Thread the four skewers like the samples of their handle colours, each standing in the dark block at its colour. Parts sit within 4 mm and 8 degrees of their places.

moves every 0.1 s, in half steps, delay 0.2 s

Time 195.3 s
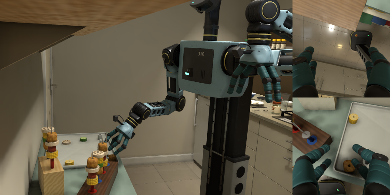C510 R464622563440574470456500590047t519469631i519532631m481532631r481469631e544582639 L575536448500600500450500587112t519566631i519434631m481434631r481566631e642512468

R496502519502514496500
hold
hold
hold
hold
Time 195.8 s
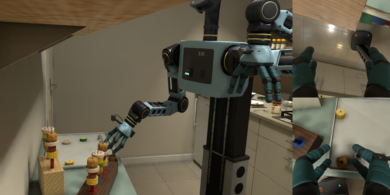C510 R463623566439576478466500594047t519469631i519532631m481532631r481469631e546583636 L575536448500600500450500587112t519566631i519434631m481434631r481566631e642512468

hold
hold
R500500500
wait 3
R500504504
R499520506
R499538508
R499546506
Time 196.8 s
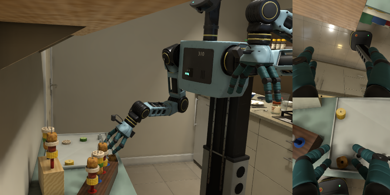C510 R463623566439576478466500594047t519469631i519532631m481532631r481469631e546583636 L575536448500600500450500587112t519566631i519434631m481434631r481566631e642512468

R500544504
R500530504
hold
hold
hold
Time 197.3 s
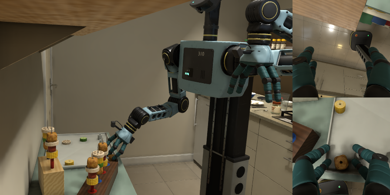C510 R462631567439576478466500594047t519469631i519532631m481532631r481469631e547583636 L575536448500600500450500587112t519566631i519434631m481434631r481566631e642512468

hold
Rt500511500i500489500m500489500r500511500
Rt500507498i500489498m500490498r500510498
Rt500504500i500496500m500496500r500504500
Rt500504500i500495500m500495500r500504500
Rt500508498i500489497m500489497r500511497
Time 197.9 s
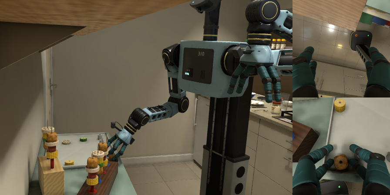C510 R462631567439576478466500594031t519476630i519523630m481524630r481477630e547583636 L575536448500600500450500587112t519566631i519434631m481434631r481566631e642512468

Rt500518494i500473489m500474490r500527490
Rt500524489i500463480m500463480r500538480
Rt500516493i500475487m500467484r500533484
R500486502t500488505i500518507m500499501r500500501e495500505
R500462500i500519508e493500507
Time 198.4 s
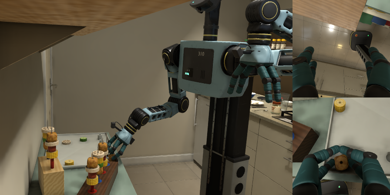C510 R462631567439576478466500594000t519491626i519502623m481521630r481480630e547583636 L575536448500600500450500587112t519566631i519434631m481434631r481566631e642512468

R499440494500490500500m500498501
R500426484500476500500
R499424476500464500500m500496500r500503500
R499430470500458500500m500496500
R496436468500456500500r500504499
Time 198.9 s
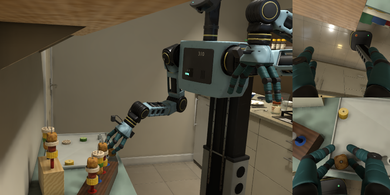C510 R463620564442576472457500590024t519479631i519520631m481523632r481477632e543582639 L575536448500600500450500587112t519566631i519434631m481434631r481566631e642512468

R498440468500454498500m500495499r500505499
R498442468500454498500e428490524
R498442468500454500500r500505499
R499442470500454500500m500495498r500506498
R499442470498454500500m500494498
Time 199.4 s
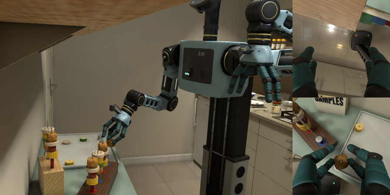C510 R463607557454577456430500572025t519479631i519520631m481522632r481477632e530581643 L575536448500600500450500587112t519566631i519434631m481434631r481566631e642512468

R498442468498452498500
R498442468498452498500r500507498
R498442468500452498500m500493498
R500442470500454500500
R500440468498454500500
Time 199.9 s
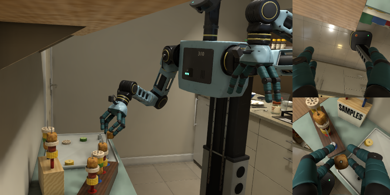C510 R463594549473577442409500542025t519479631i519520631m481522632r481478631e515578643 L575536448500600500450500587112t519566631i519434631m481434631r481566631e642512468

R500442470498454500500m500493497r500508498
R499446472498458498500
R499454478500464498500m500492497
R500466486498474500500r500509498
R501480494
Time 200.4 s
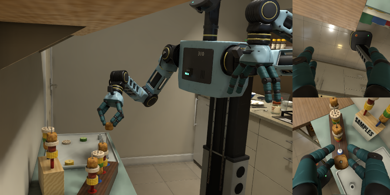C510 R463584542492577437401500513025t519479631i519520631m481522631r481478631e502575638 L575536448500600500450500587112t519566631i519434631m481434631r481566631e642512468

hold
Rm500491498r500510497
R500498502500500500500
R500500502
Rm500490498r500510497
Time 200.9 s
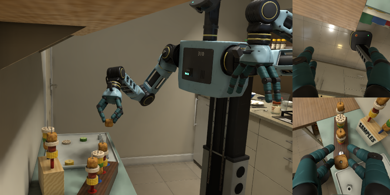C510 R463582541494576436400500509025t519479631i519520631m481522631r481478631e500574637 L575536448500600500450500587112t519566631i519434631m481434631r481566631e642512468

Rr500510497
R502500496
R499498472m500489497r500511497
R496500450
R495502440
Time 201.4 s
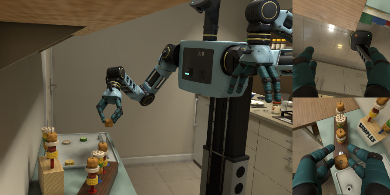C510 R463582540494577436400500509025t519479631i519520631m481522631r481478631e499574635 L575536448500600500450500587112t519566631i519434631m481434631r481566631e642512468

R496508448m500488497
R499512470
R501516488r500512497
R502520500m500488496
R502530504
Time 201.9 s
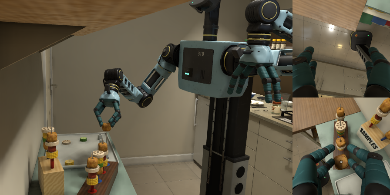C510 R462584530494577436400500509025t519479631i519520631m481522632r481478631e497574628 L575536448500600500450500587112t519566631i519434631m481434631r481566631e642512468

R500546504m500487496
R500562504r500513496
R500572502
R500576504
R502576504m500487496
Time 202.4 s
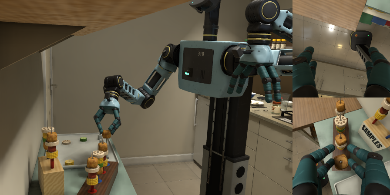C510 R462596530494577436400500509025t519479631i519520631m481522631r481478632e501576629 L575536448500600500450500587112t519566631i519434631m481434631r481566631e642512468

R502576504r500514496
R502576504
R500568504r500514495
R500546504m500486495
R500522504r500515495
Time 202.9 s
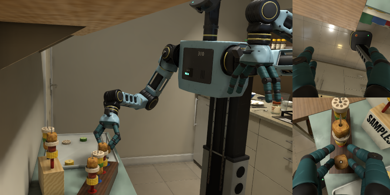C510 R462611530494577436400500509025t519479631i519520631m481522631r481478631e505578630 L575536448500600500450500587112t519566631i519434631m481434631r481566631e642512468

hold
hold
hold
Rt500491500i500509500m500495496r500506496
Rt500488500i500512500m500500497r500501497
Rm500501498r500499497
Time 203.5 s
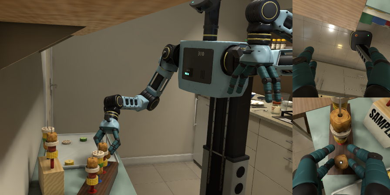C510 R462613531494577436400500509028t519478631i519521631m481522631r481478631e506579631 L575536448500600500450500587112t519566631i519434631m481434631r481566631e642512468

Rm500503499r500497499
Rm500504500r500496500
Rm500505501r500494501
R501494510m500507502r500493502
R503480528r500494502
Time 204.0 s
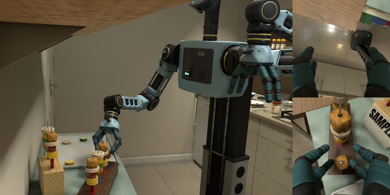C510 R462613531494577436400500509049t519467631i519532631m481527630r481473629e506579631 L575536448500600500450500587112t519566631i519434631m481434631r481566631e642512468

R500468552500502500500r500495501
R492464584500508500500
R478472607500514500500
R462490621500520500500m500501500
R450506625500524498500
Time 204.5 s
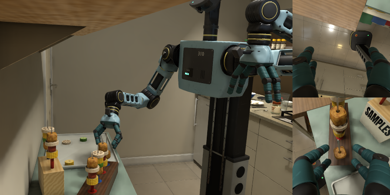C510 R461608542491577436401500513049t519467631i519532631m481532631r481468631e508577640 L575536448500600500450500587112t519566631i519434631m481434631r481566631e642512468

R442518624500528498500
R440522622500530500500
R440522624500530500500
R440522624500530502500
R442522626502530502500e524472550
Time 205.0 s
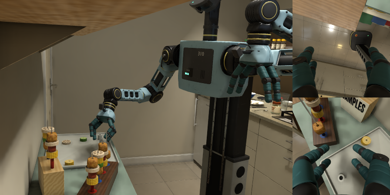C510 R449611567480576438405501531049t519467631i519532631m481532631r481467631e514571656 L575536448500600500450500587112t519566631i519434631m481434631r481566631e642512468

R442522624502530502500
R442522624502532500500
R440522624500530500500
R440522624500530500500
R442524624500530500500
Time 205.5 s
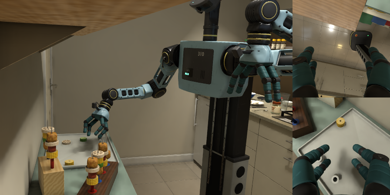C510 R435616595467576445415501553049t519467631i519532631m481532631r481467631e518566664 L575536449500600500450500587112t519566631i519434631m481434631r481566631e642512468

R442522624502532502500
R442524624502532502500
R442522624502532502500
R445522617502530500500
R453518600500524500500
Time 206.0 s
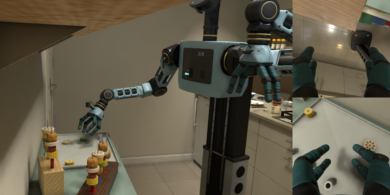C510 R423620618456576453427501568049t519467631i519532631m481532631r481467631e519565666 L575536449500600500450500587112t519566631i519434631m481434631r481566631e642512468

R465514577500520500500
R479508547
hold
hold
hold
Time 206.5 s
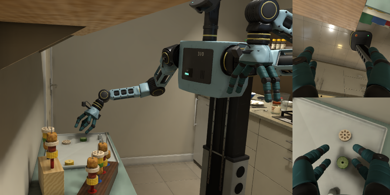C510 R416623633451576458436501577049t519467631i519532631m481532631r481467631e517565665 L574536449500600500450500587112t519566631i519434631m481434631r481566631e642512468

R502498500
hold
hold
hold
R502498500
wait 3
R502526500
R502552502
